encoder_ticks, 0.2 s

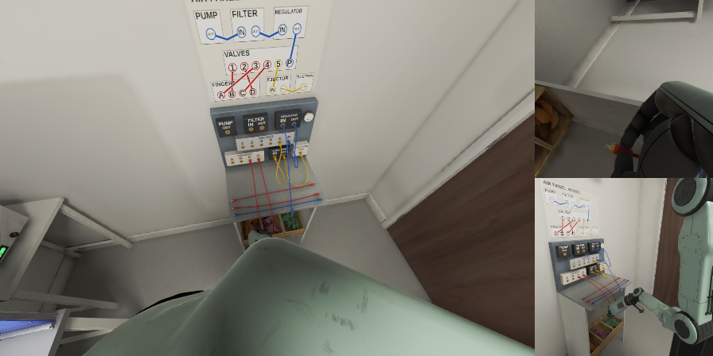R joints 87 -15 99 49 -58 -142, 234 -389 708, 12 -75 -65, 95 28 -16, 0, tips 22 43 128, 25 66 130, 8 53 76, -13 50 68. Torso joints 652. Base. Head -65 52. Camera 61 -69 1625, 26 -56 -79, -91 -42 0
3032,1872,3179,2604,1390,438,0,22,43,128,25,66,130,8,53,76,-13,50,68,652,0,0,2048,1303,2639

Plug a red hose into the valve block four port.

3037,1862,3231,2587,1359,470,0,24,57,121,28,54,122,8,53,76,-13,51,68,652,0,0,2048,1304,2639
